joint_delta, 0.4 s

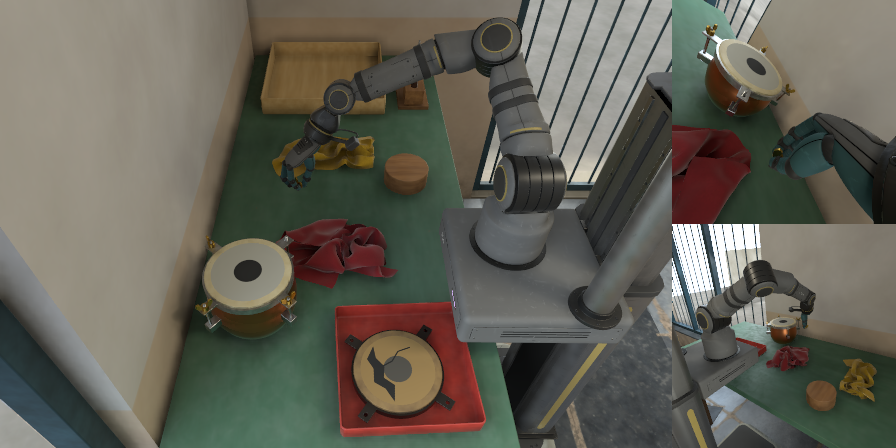R joints 87 55 71 104 -33 34 -39, 486 -166 189, 0 0 -100, 89 45 0, 4, tips 14 32 104, 18 47 105, 4 51 106. Torso joints 584. Base. Camera 392 672 945, 1 -69 -73, -100 -1 0

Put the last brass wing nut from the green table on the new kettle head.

R363384463582514387661496t500511496i499495498m500494498 B500500500
